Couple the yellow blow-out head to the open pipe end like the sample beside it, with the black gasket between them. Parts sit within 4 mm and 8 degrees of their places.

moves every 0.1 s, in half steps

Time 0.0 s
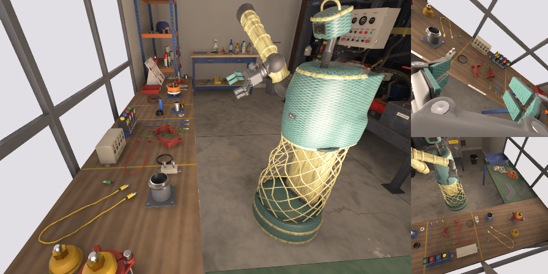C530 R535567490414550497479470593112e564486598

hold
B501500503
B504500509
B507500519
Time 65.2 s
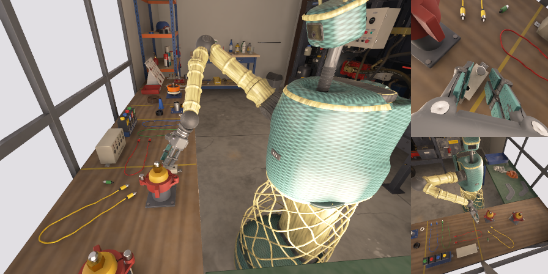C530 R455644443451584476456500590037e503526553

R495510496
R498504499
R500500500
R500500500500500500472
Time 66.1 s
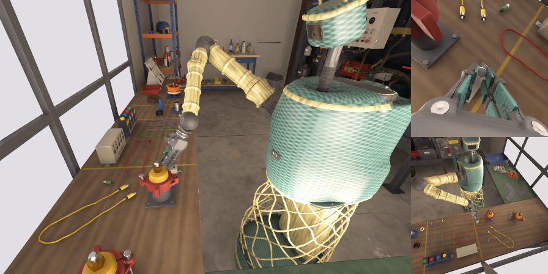C530 R455645442451584476456500590017e501527552

R501486498
R501472498
R501462498
R503456497
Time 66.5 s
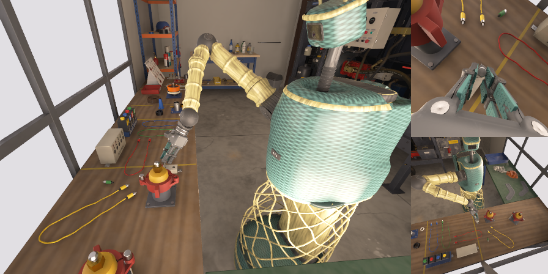C530 R455639442451584476456500590017e504523553

R507442485500502500500
R515428468500506500500
R525422450502512501500
R532420435502516501500
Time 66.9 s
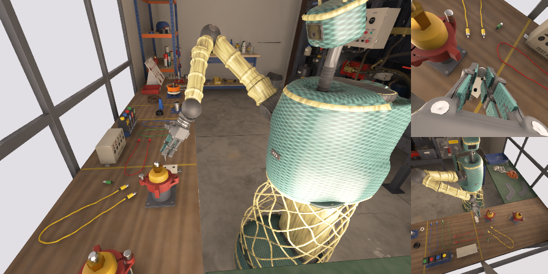C530 R459624435450584479461500592017e509513547

R535426425501518498500
R539434420501518498500
R541440416500518500500
R543450413500518500500
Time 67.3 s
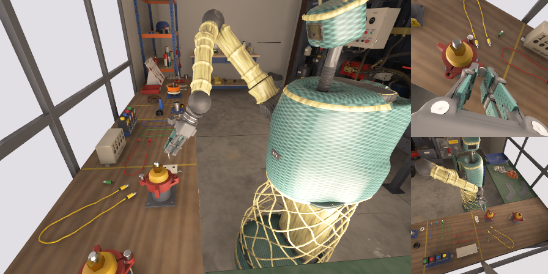C530 R467610418447584487475499597017e511497527

R543470413500516500500
R541492416500514500500
R531524437500510500500
R520548462
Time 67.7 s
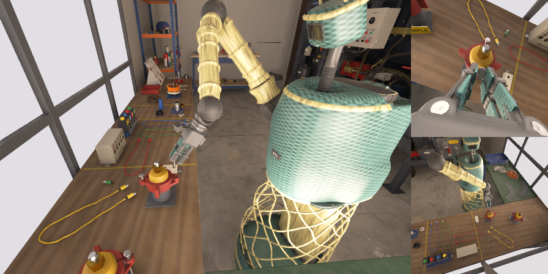C530 R475611402446584493484498599017e511489504

R509548484497502500500
R501534496
R500518500
hold
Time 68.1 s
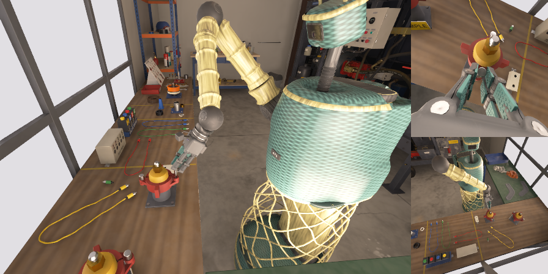C530 R475618401446584492485499599017e506492497

hold
hold
R500500503
R500502503
R497504503e493508505
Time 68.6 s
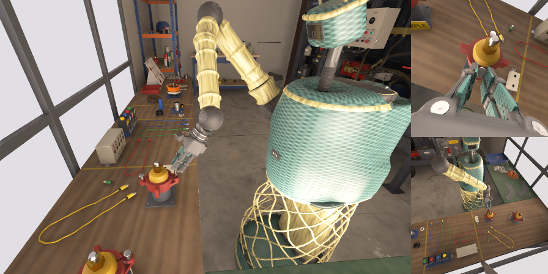C530 R475618401446584492484499599017e506492497

R497506503501498498500
R499506502
R500508500
R501510498
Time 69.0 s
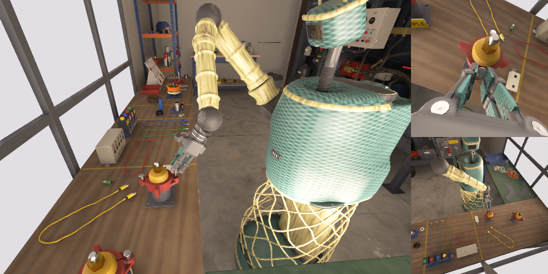C530 R475619402447584492484499599017e505493498

R500512500
R500510500
R502510501
R503510500
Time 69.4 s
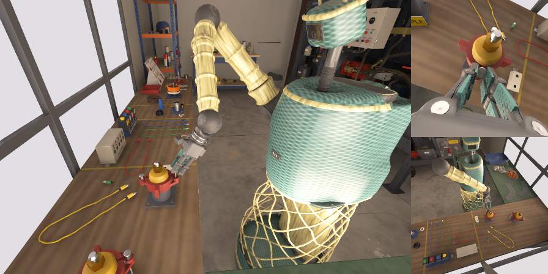C530 R475622402447584492484499599017e504494497

R501510498
R500510500
R500510500
R500510500
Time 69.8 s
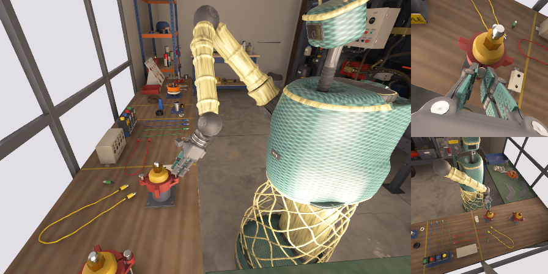C530 R475624402447584492484499599017e502495496

R500510500
R500510500
R500510500
R500510500
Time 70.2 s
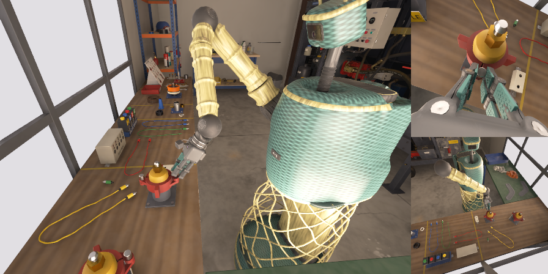C530 R475627402447584492484499599017e501497495

R500510500
R500510500
R500510500
R500510500
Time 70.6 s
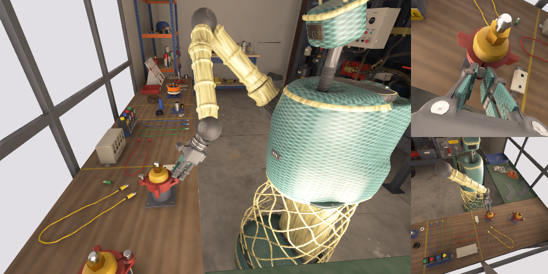C530 R475629402447584492484499599017e500498493

R500510500
R500508500
hold
R500506500
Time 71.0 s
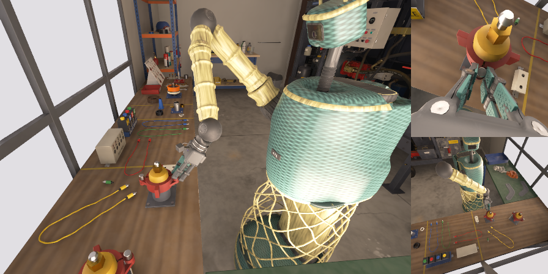C530 R475630402446584492484499599017e499498493

hold
hold
R500500500500500500500
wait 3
R500500500500500500511
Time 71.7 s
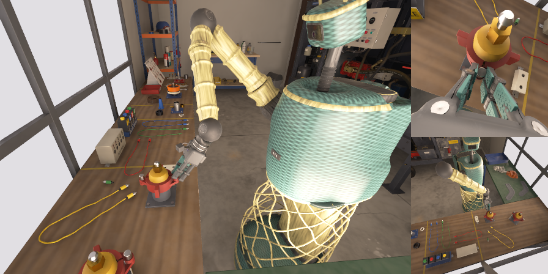C530 R475630402446584492484499599017e499498493

hold
hold
hold
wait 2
R506486500
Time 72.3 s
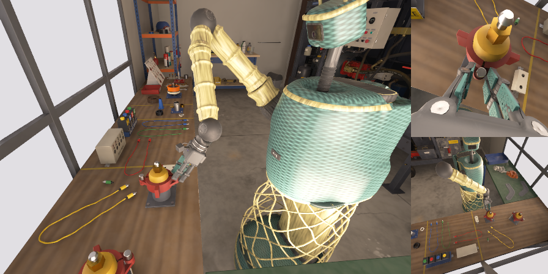C530 R475630402446584492484499599029e499498493

R510468501501500498540
R518438507500500497540
R524414512500500497540
R525406517500500497540
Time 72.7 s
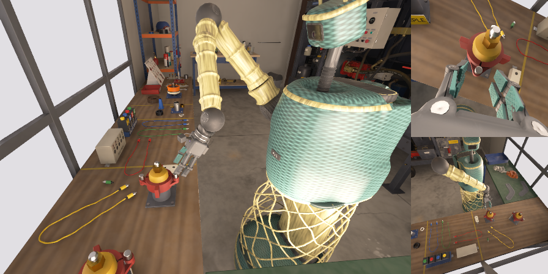C530 R478618403447585492483499599069e507492500

R525414517500500497540
R518438513500500497529
R510462506
R503482503
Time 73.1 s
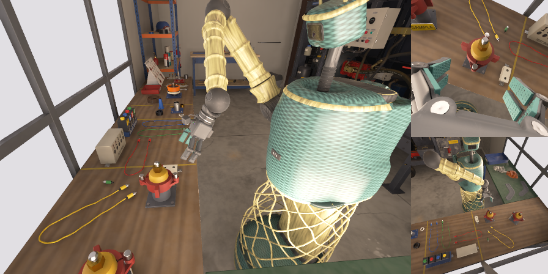C530 R482604406449585491483500599112e516487510

hold
hold
hold
hold
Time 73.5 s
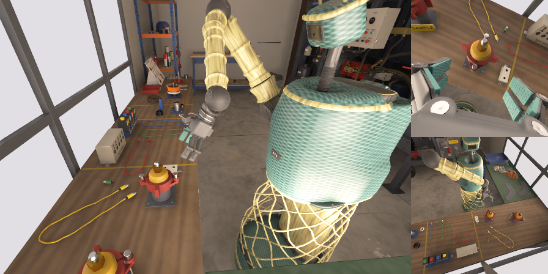C530 R482603406449586492483500599112e516487511

hold
hold
hold
hold
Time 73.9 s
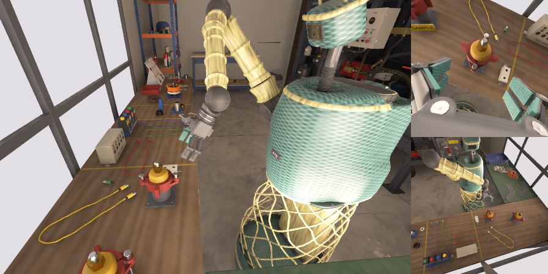C530 R482603406449586492483500599112e516487511

done
